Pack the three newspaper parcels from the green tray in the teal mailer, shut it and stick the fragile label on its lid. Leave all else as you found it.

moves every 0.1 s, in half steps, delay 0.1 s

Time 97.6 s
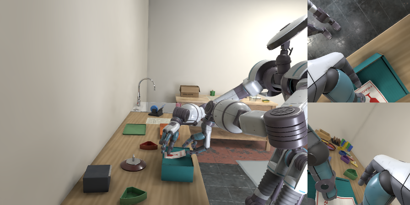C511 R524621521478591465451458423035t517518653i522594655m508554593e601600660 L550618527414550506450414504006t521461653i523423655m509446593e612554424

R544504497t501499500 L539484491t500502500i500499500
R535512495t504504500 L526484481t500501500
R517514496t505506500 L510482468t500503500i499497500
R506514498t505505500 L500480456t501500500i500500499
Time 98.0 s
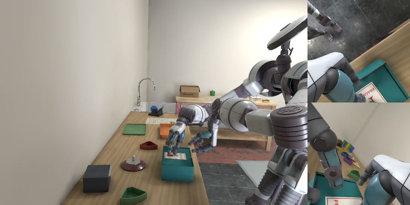C511 R532621521477591464452458423034t518520653i522594655m508554593e605603662 L558615524414550506450413504008t521462653i523422655m509446593e616553420

L494474443t501503500i500497500
R502506499 L492472437t500501500i500499500
R506498498t503500501 L492472434t500504500i499496500
R512492498t503499501 L491472432t500501500i500499500
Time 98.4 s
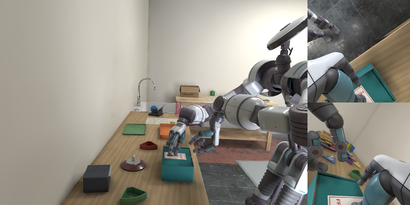C511 R533622521478591465452458423029t521525653i522594655m508554593e605603663 L557609512414550506450414504012t521465653i523419655m509446593e625548412

R526492497t501499500 L488470432t500504500i499496500
R540498498t499499500 L488470432t500501500i500499500
R537506498 L491472432t500504500i499496500
R524510498 L488472432t500501500i500499500e557470469
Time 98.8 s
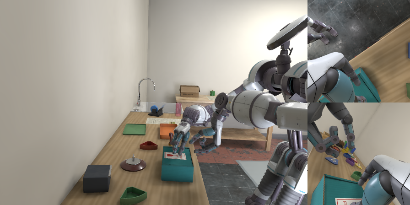C511 R539621520477591464452458423030t523523653i522594655m508554593e607605663 L554603497414550507450414504016t521468653i523417655m509446593e638542403

R512514498t499500500 L487474433t500504500i499496500
R504512499 L488476438t500501500i500499500
Rt500499500 L490480446t500504500i499497500
R500506500 L490484456t500501500i500499500
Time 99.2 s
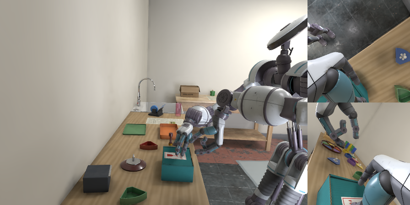C511 R542622520477591464452458423029t521525653i522594655m508554593e609607664 L552597484414550506450413504020t521470653i522414655m509446593e650537398

R498492501 L493490472t500504500i499496500
R499478506t501496500 L497494487t500506500i499494500
R501464514t500497500 L497498497t500508500i499493500
R504458527i499501500
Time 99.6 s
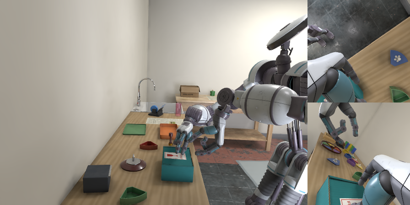C511 R542619521478591464452458423031t521522653i522594655m508554593e609606664 L551595478414550506450414504029t521476653i522408655m509446593e655536396

R508452548t500498500i499503500
R512450562t500499500i500502500
R514450571t500496500i500504500
R514452574t500499500i500501500
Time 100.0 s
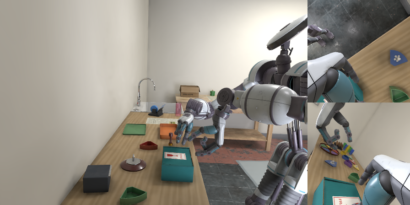C511 R544609532477591464452458423034t521520653i522596655m508554593e609601673 L551595479414550506450413504034t521480653i521405655m509446593e655535396

R514456574t500496500i500504500
R514458574t500499500i500501500
R514460571t500496500i500504500e525448568 L500500500
R514464564t500499500i500501500
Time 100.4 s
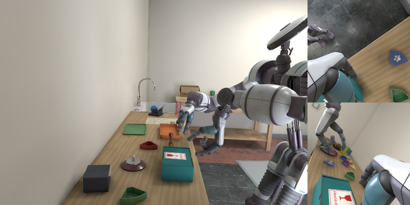C511 R547599548477590464452457424039t521517653i521599655m508554593e614592687 L551595479414550506450413504034t521480653i521405655m509446593e655535396

R509474549t500496500i500504500
R505486532t500494500i500505500
R501492514t500495500
R500498503
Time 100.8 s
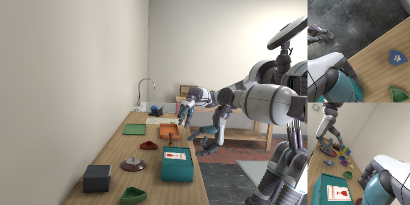C511 R548594557477591464452458423047t521512653i521604655m508554593e619584698 L551595479414550506450413504034t521480653i521405655m509446593e654535396

hold
hold
hold
hold
